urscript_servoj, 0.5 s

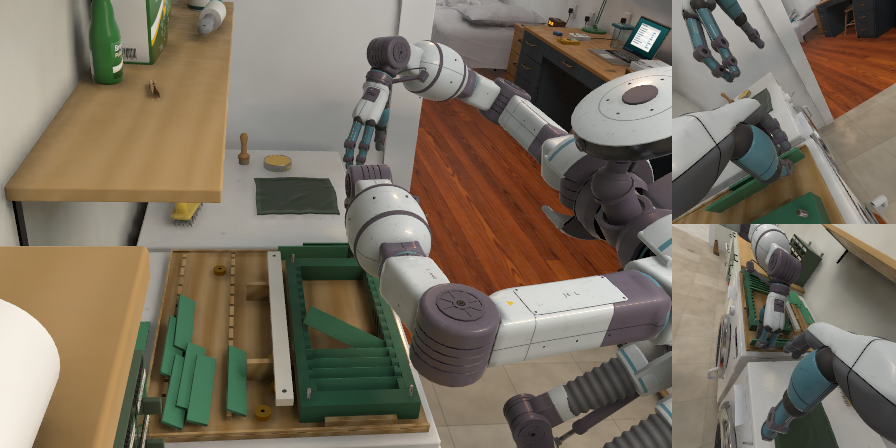R joints 114 91 -54 114 118 -78 -27, 560 -437 194, 0 0 -100, 58 82 0, 119, tips 21 -14 152, 34 130 154, 9 130 155. L joints 126 18 -86 106 93 -51 -4, 597 -251 51, 0 -9 -100, 1 100 -9, 16, tips 21 -40 153, 30 -76 155, 6 -76 154. Torso joints 276. Base. Camera 873 1059 825, -14 -87 -48, -99 12 7
servoj([1.9936, 1.5815, -0.9469, 1.9981, 2.0524, -1.3696, -0.4790]) # right
rq_move(0) # right
set_thumb([0.021, -0.014, 0.152]) # right
set_index([0.034, 0.130, 0.154]) # right
set_middle([0.009, 0.130, 0.155]) # right
servoj([2.2036, 0.3091, -1.5077, 1.8425, 1.6230, -0.8984, -0.0621]) # left
rq_move(221) # left
set_thumb([0.021, -0.040, 0.153]) # left
set_index([0.030, -0.076, 0.155]) # left
set_middle([0.006, -0.076, 0.154]) # left
set_torso([0.276])
set_base([0.000, 0.000, 0.0000])

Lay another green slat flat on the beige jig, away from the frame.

servoj([2.1963, 0.3068, -1.5011, 1.8151, 1.6357, -0.9060, -0.0935]) # left
set_thumb([0.022, -0.040, 0.154]) # left
set_base([0.000, 0.000, 0.0001])
